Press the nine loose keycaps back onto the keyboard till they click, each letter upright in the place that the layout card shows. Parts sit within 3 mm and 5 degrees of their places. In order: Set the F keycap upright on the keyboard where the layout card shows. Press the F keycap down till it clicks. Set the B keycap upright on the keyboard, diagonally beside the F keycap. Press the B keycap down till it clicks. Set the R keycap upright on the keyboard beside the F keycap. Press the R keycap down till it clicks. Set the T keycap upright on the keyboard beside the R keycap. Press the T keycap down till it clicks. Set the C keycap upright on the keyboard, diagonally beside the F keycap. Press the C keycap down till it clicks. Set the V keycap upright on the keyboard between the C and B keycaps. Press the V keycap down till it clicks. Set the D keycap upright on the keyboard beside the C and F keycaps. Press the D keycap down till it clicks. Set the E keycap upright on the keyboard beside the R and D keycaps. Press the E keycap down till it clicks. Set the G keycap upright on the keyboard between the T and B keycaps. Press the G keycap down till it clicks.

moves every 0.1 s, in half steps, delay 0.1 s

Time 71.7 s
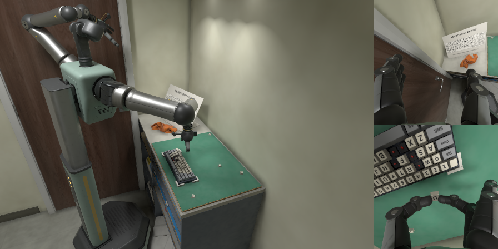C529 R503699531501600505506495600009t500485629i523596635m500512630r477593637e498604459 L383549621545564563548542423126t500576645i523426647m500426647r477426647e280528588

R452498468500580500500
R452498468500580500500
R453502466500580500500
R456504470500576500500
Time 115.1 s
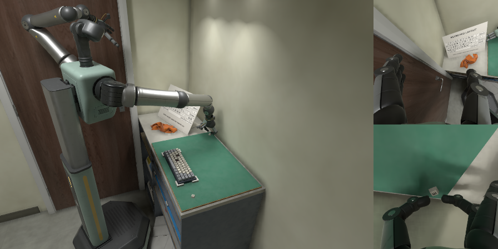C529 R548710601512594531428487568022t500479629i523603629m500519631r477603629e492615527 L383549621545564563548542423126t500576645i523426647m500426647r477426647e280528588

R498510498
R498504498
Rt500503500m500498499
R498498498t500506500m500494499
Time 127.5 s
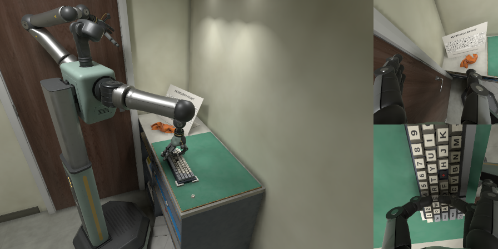C529 R491705524495600498407495464008t500485629i523593637m500511631r477593637e499600461 L383549621545564563548542423126t500576645i523426647m500426647r477426647e280528588

Rt500499500m500501500
hold
Rt500498500m500502500
Rt500498500
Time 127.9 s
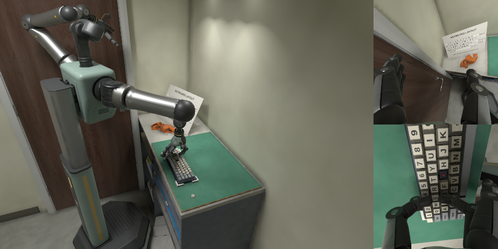C529 R491705524495600498407495464012t500484629i523593637m500513631r477593637e499600461 L383549621545564563548542423126t500576645i523426647m500426647r477426647e280528588

Rt500498500m500502500
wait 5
R496496498
R494492500t500503500i500509492m500498500r500509492
Rt500506500m500494500
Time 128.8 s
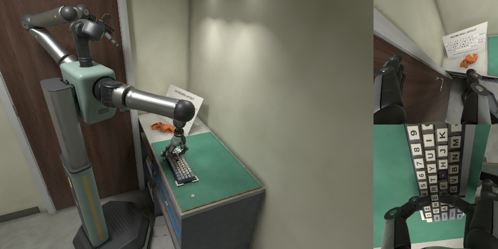C529 R490705524495600498407495464013t500483629i523594636m500514631r477594636e499600461 L383549621545564563548542423126t500576645i523426647m500426647r477426647e280528588

hold
Rt500505500m500494500
Rt500504500i500502499m500494500r500502499
Rt500504500
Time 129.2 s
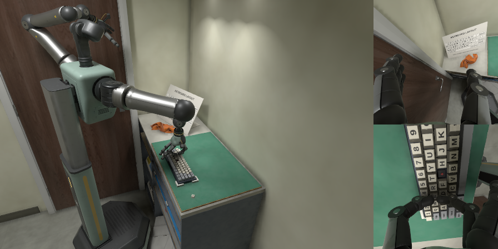C529 R490704524495600498407495464000t500489629i523602629m500507631r477602629e499600461 L383549621545564563548542423126t500576645i523426647m500426647r477426647e280528588

Rt500504500
R498504498t500505499m500498499
R498508498t500501498i500499501m500496497r500499501
R498512498t500501498i500497503m500495497r500497503
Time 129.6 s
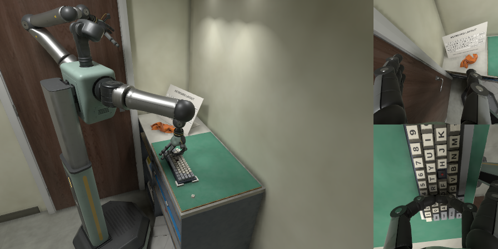C529 R490705524495600498407495464000t500492629i523603629m500506631r477603629e499600461 L383549621545564563548542423126t500576645i523426647m500426647r477426647e280528588

R498516498i500495504r500495504
R498520498i500495504r500495504
R500522498i500496503r500496503e503502510
R500522498i500495504r500495504
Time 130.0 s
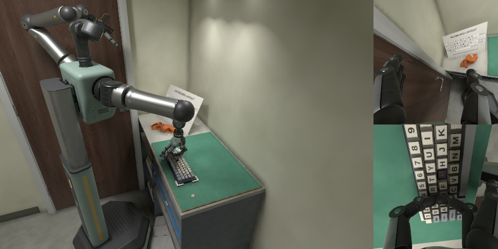C529 R490706524496600498407495464000t500491626i523597634m500505628r477597634e499600462 L382549621545564563548542423126t500576645i523426647m500426647r477426647e280528588

Ri500495504r500495504
hold
hold
R500498496
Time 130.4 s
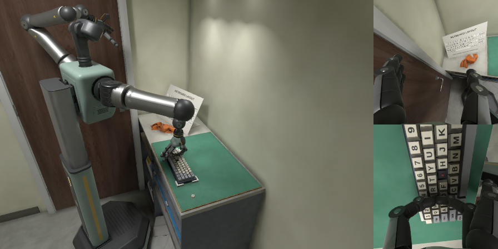C529 R490707524496600498407495464000t500492626i523593637m500505628r477593637e499600462 L382549621545564563548542423126t500576645i523426647m500426647r477426647e280528588

R501478490500498502500i500501499m500496501r500501499
R511462465500488500500t500499501i500503498m500500501r500503498
R517458433500476500500t500495501i500507494m500507500r500507494
R521470409500468500500t500492501i500509493m500511500r500509493
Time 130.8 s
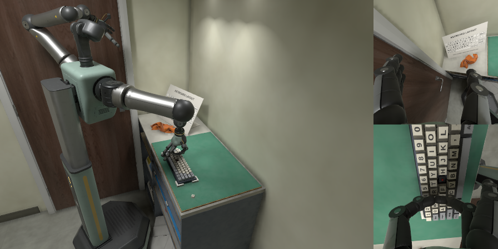C529 R493700517495600498410495456000t500489628i523596635m500506631r477596635e496597452 L383549621545564562548542423126t500576645i523426647m500426647r477426647e281528588

R526482396500464500500i500505496m500510500r500505496
R529494390500462500500t500495500i500507494r500507494
R531500392500462500500i500504496r500504496
R531504392500462502500i500502498r500502498
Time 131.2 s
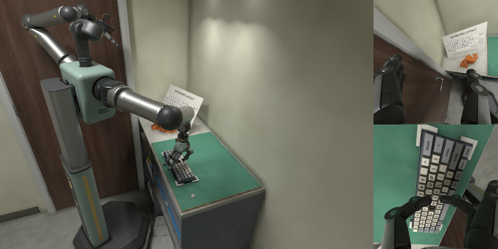C529 R499698493497600497426495433015t500483629i523602630m500515631r477602630e483596433 L383549620545564563548542423126t500576645i523426647m500426647r477426647e280528588

R531508392500462502500
R529512394500462500500
R529514390500460498500e442502453
R529516394500462498500e445508460
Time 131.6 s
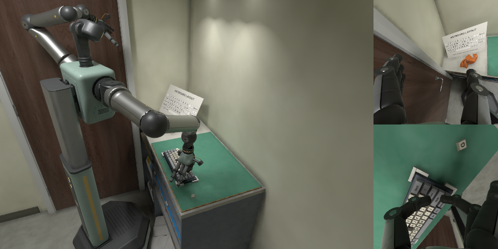C529 R506701468497600496449495414016t500482629i523602629m500516631r477602629e470596420 L383549621545564563548542423126t500576645i523426647m500426647r477426647e280528588

R526516406500466500500
R520518421498472500500
R515518437498478500500
R511514467500486500500
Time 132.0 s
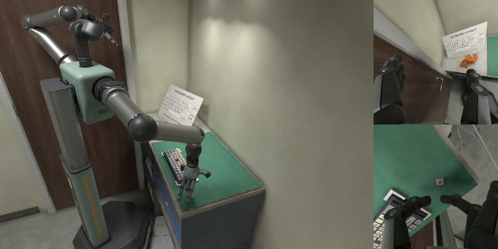C529 R511705450498600495468495405016t500482629i523602629m500516631r477602629e463596415 L383549620545564563548542423126t500576645i523426647m500426647r477426647e280528588

R505510484500492500500
hold
R498500500
hold
hold
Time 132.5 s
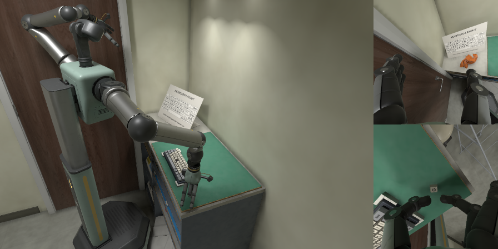C529 R512706448498600495472495404016t500482629i523602629m500516631r477602629e463596415 L383549620545564563548542423126t500576645i523426647m500426647r477426647e280528588

hold
hold
hold
R500498504
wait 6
R504508500
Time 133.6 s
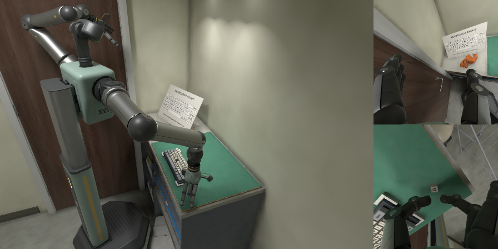C529 R512706449498600495472495404016t500482629i523602629m500516631r477602629e464596415 L383549620545564563548542423126t500576645i523426647m500426647r477426647e280528588

R508518499498502498500
R508522497
R504520498
R500514500
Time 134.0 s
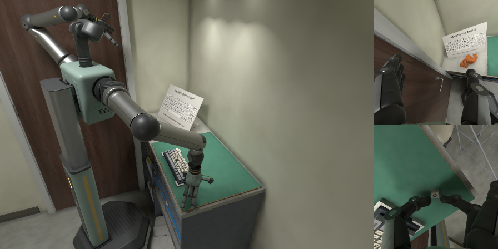C529 R514711448499600495471494405016t500482629i523602629m500516631r477602629e466596417 L383549620545564563548542423126t500576645i523426647m500426647r477426647e280528588

R500508500
R500504500
R498502502t500502500m500498500
Rt500505500m500495500
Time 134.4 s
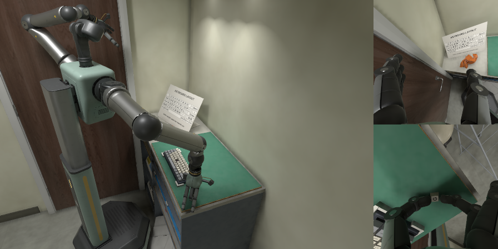C529 R514712448499600495471495405015t500482629i523602629m500516631r477602629e467596418 L383549620545564563548542423126t500576645i523426647m500426647r477426647e280528588

R496498502m500495500
Rt500505500m500495500
Rt500501500
Rt500500499i500498502m500496498r500498502
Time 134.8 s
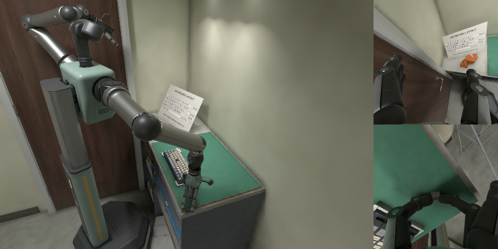C529 R514712448499600495471495405009t500486630i523602629m500512632r477602629e467596418 L383549620545564563548542423126t500576645i523426647m500426647r477426647e280528588

Ri500495505m500496497r500495505
Ri500494505r500494505
Rt500503499i500496504m500496498r500496504
hold
R500498502
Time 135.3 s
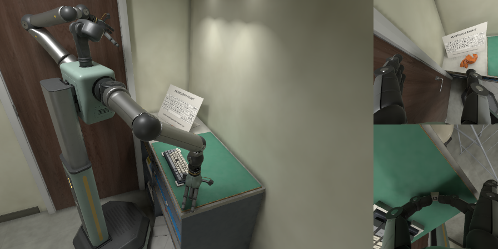C529 R514712448499600495471495405009t500485629i523596635m500512631r477596635e467596418 L383549620545564563548542423126t500576645i523426647m500426647r477426647e280528588

R500496502
Ri500498501r500498501
R498494500
R498492500i500497502r500497502
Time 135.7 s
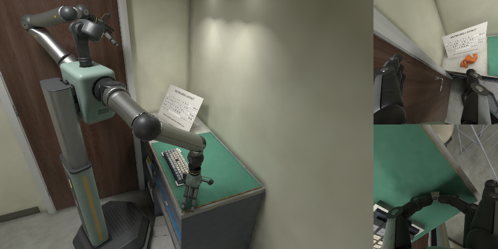C529 R514712448499600495471495405009t500485629i523595635m500512631r477595635e467596418 L383549620545564563548542423126t500576645i523426647m500426647r477426647e280528588

R498486502500502500500i500496503r500496503
R498480506
R492472521500508500500
R485466543500516500500
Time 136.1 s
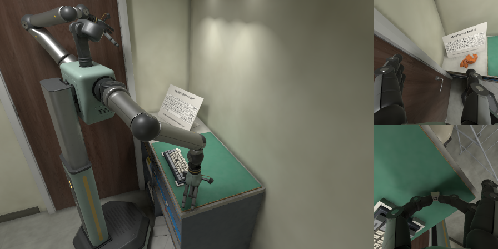C529 R513708449499600495469495405009t500485629i523592638m500512631r477592638e465596417 L383549620545564563548542423126t500576645i523426647m500426647r477426647e280528588

R476464570500526500500e507508507
R466468596500538500500
R461474609500544500500
R457484611500546500500
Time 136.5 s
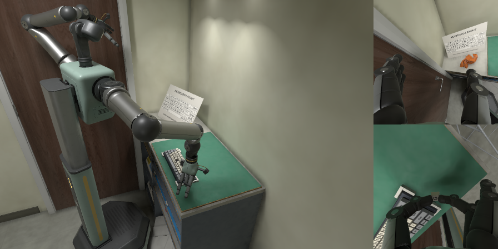C529 R507701466498600495448495415009t500485629i523591638m500512631r477591638e470596420 L383549620545564563548542423126t500576645i523426647m500426647r477426647e280528588

R457488615500546500500
R459494615500546500500
R459498611500546500500
R459502609500546500500
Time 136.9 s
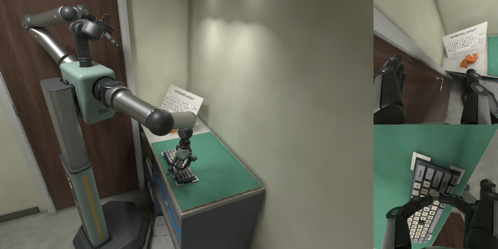C529 R498699491497600496422495438009t500485629i523591638m500512631r477591638e484596434 L383549620545564563548542423126t500576645i523426647m500426647r477426647e280528588

R466506594500540500500e556502577
R472508578502532500500e543502568
R480510551502522500500e528500550
R488510527502514500500e514502527
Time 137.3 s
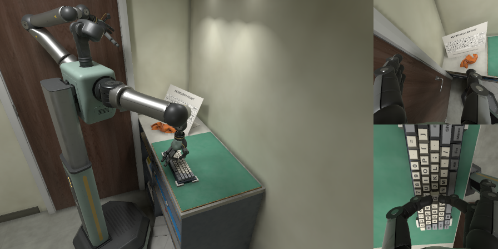C529 R491701511496600497408495460009t500485629i523591638m500512631r477591638e494597448 L383549621545564563548542423126t500576645i523426647m500426647r477426647e281528588

R495506510
hold
R498500500500500500500
hold
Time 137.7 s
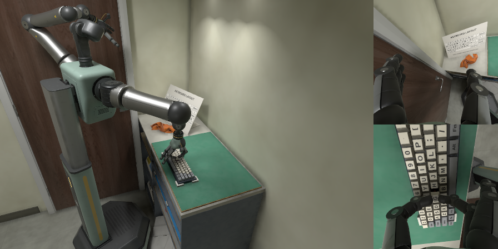C529 R490702513495600498407495464009t500485629i523591638m500512631r477591638e494597450 L383549621545564563548542423126t500576645i523426647m500426647r477426647e280528588

hold
hold
hold
hold
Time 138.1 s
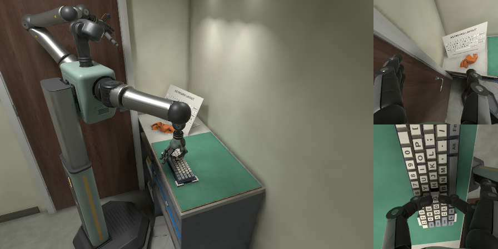C529 R490702513495600498407495464009t500485629i523591638m500512631r477591638e494597450 L383549621545564563548542423126t500576645i523426647m500426647r477426647e280528588

hold
R498500498
R498500496
hold
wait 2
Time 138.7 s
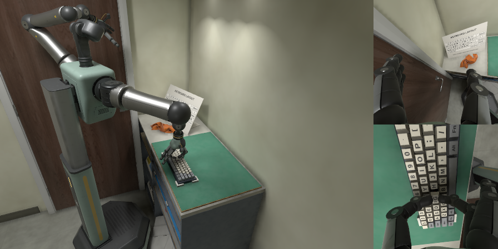C529 R490703513495600498407495464009t500485629i523591638m500512631r477591638e494597449 L383549621545564563548542423126t500576645i523426647m500426647r477426647e280528588

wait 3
R500502498
R500506498
R500510498
R500510498
R498508500
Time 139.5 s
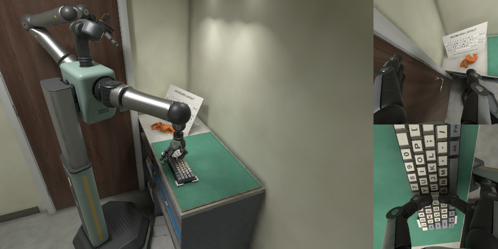C529 R490705512495600498407495464009t500485629i523591638m500512631r477591638e494598450 L383549621545564563548542423126t500576645i523426647m500426647r477426647e280528588

R498506500
hold
Rt500502498m500497499
Rt500501500m500499500
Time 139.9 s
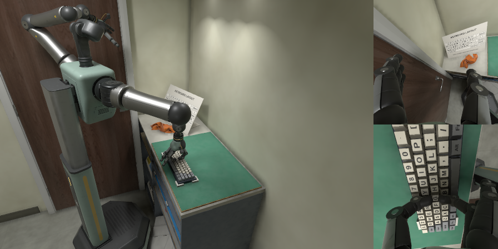C529 R490705512495600498407495464009t500485629i523591638m500512631r477591638e494598450 L383549621545564563548542423126t500576645i523426647m500426647r477426647e280528588

Rt500499500m500500499
Rm500501500
Rt500498501
Rt500497500m500502500
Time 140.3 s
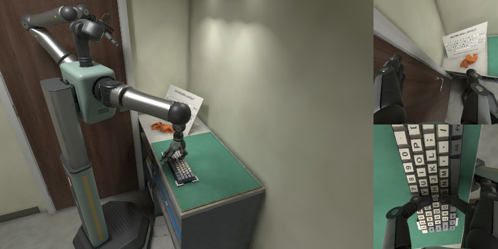C529 R490705512495600498407495464009t500485629i523591638m500512631r477591638e494598450 L383549621545564563548542423126t500576645i523426647m500426647r477426647e280528588

Rm500502500
Rt500497501
Rt500497501
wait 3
R496496500
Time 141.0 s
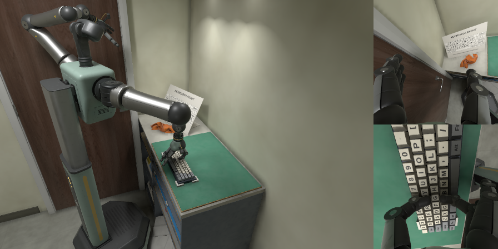C529 R490705512495600498407495464014t500482629i523591638m500514631r477591638e494598450 L383549621545564563548542423126t500576645i523426647m500426647r477426647e280528588

R496492500t500502500i500512491m500497499r500512491
R496494500t500506500m500494500
Rm500494499
Rt500505500m500495500
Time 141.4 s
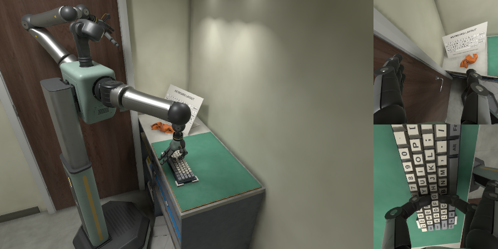C529 R490705512495600498407495464007t500486629i523601631m500510631r477601631e494598450 L383549621545564563548542423126t500576645i523426647m500426647r477426647e280528588

Rt500504500m500495500
Rt500504500m500495500
Rt500504500
R498504500t500505499
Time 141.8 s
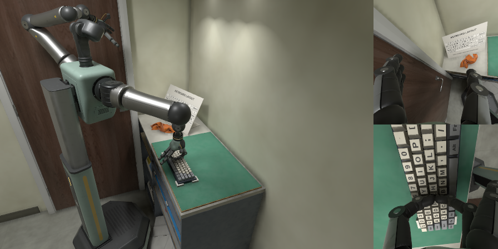C529 R490705512495600498407495464000t500490630i523601631m500505631r477601631e494598450 L383549621545564563548542423126t500576645i523426647m500426647r477426647e280528588

R498510500t500500499
R500512498t500502498i500500499m500496497r500500499
R498516498i500498502r500498502
R498522498i500497503r500497503
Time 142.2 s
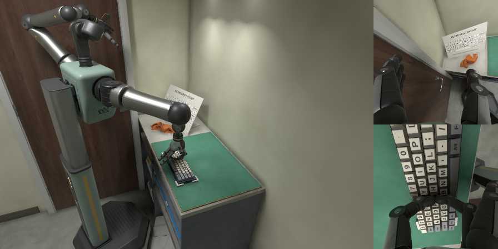C529 R490706513496600498407495464000t500491627i523599632m500505629r477599632e495599450 L383549621545564563548542423126t500576645i523426647m500426647r477426647e280528588

R498524498m500496500
R498522496i500498501r500498501
hold
Ri500498502r500498502
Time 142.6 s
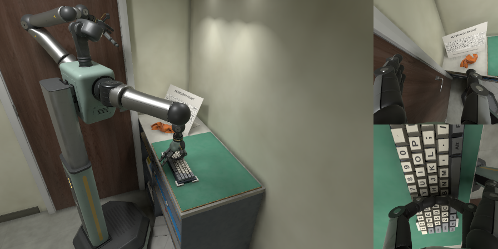C529 R490707513496600499407496464000t500491626i523596635m500505628r477596635e495599450 L382549621545564563548542423126t500576645i523426647m500426647r477426647e280528588

Ri500495503r500495503
R496518496
R496500496i500497502r500497502
R496478496t500501502i500499501m500497501r500499501
R492446495500500500500t500495504i500502499m500505503r500502499
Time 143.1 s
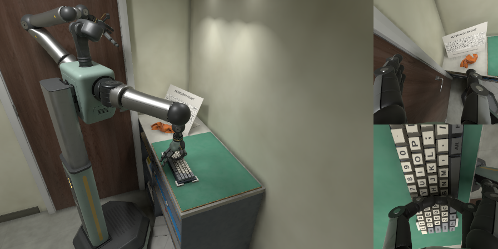C529 R490706512496600498407495464000t500490628i523592637m500504630r477592637e494598449 L383549621545564563548542423126t500576645i523426647m500426647r477426647e280528588

R486420495502500498500t500483506i500507495m500521507r500507495
R480408494502500496500t500474508i500510492m500530508r500510492
R477406492500500496500t500476506i500509493m500529506r500509493
R481420492500500496500t500483503
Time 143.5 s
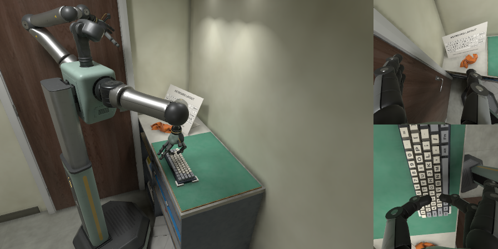C529 R487688511498600500407498464033t500475635i523599632m500525638r477599632e490594443 L383549621545564563548542423126t500576645i523426647m500426647r477426647e280528588

R484440495500500496500
R490466497t500495500m500503500e494486494
R494486498e500488496
R496498498500500500500
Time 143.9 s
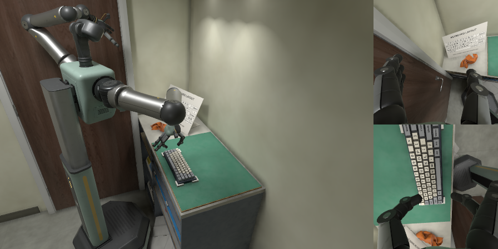C529 R484677510500600500407500464058t500462636i523603629m500538639r477603629e489591440 L383549621545564563548542423126t500576645i523426647m500426647r477426647e280528588

hold
R498500500t500499500
hold
hold
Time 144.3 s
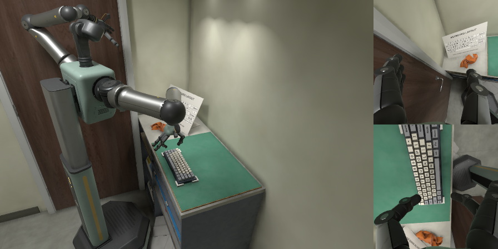C529 R484677510500600500407500464059t500461637i523603629m500538639r477603629e489591440 L383549621545564563548542423126t500576645i523426647m500426647r477426647e280528588

hold
hold
hold
hold
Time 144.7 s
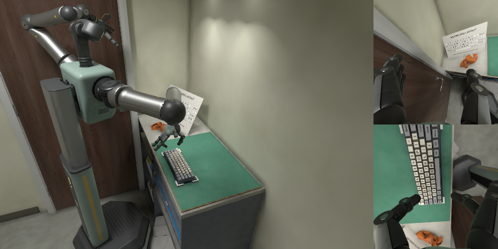C529 R484677510500600500407500464059t500460637i523603629m500538639r477603629e489591440 L383549621545564563548542423126t500576645i523426647m500426647r477426647e280528588

hold
hold
hold
hold
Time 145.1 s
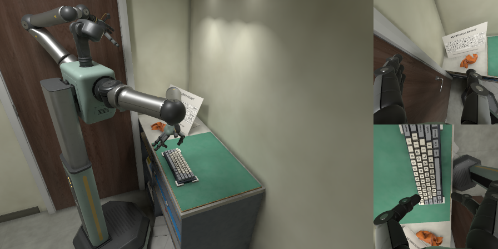C529 R484677510500600500407500464059t500460637i523603629m500538639r477603629e489591440 L383549621545564563548542423126t500576645i523426647m500426647r477426647e280528588

done
